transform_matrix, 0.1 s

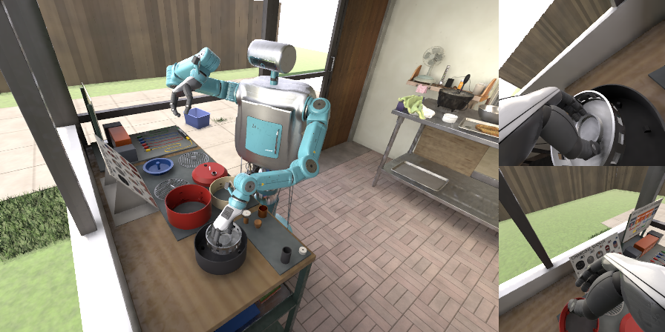R 518 -156 493, 56 39 -73, 24 -92 -31, 26, tips 15 26 124, 21 67 125, 4 67 125. L 657 130 114, 0 0 -100, -99 10 0, 50, tips 15 -12 125, 22 -78 126, 4 -77 125. Base. Camera 1152 496 832, -73 -40 -55, -51 86 5
right matrix: 0.792 0.238 0.563 0.518 0.001 -0.922 0.388 -0.156 0.611 -0.306 -0.730 0.493; gripper: 0.026; thumb: 0.015 0.026 0.124; index: 0.021 0.067 0.125; middle: 0.004 0.067 0.125
left matrix: -0.102 -0.995 0.001 0.657 -0.995 0.102 0.004 0.130 -0.004 -0.001 -1.000 0.114; gripper: 0.050; thumb: 0.015 -0.012 0.125; index: 0.022 -0.078 0.126; middle: 0.004 -0.077 0.125
base: 0.000 0.000 0.000

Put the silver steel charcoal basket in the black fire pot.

right matrix: 0.792 0.238 0.563 0.518 0.001 -0.922 0.388 -0.157 0.611 -0.307 -0.730 0.493; middle: 0.004 0.068 0.125
left matrix: -0.102 -0.995 -0.004 0.655 -0.995 0.102 0.011 0.116 -0.011 0.005 -1.000 0.094; gripper: 0.036; thumb: 0.017 -0.040 0.119; index: 0.021 -0.060 0.122; middle: 0.004 -0.067 0.123
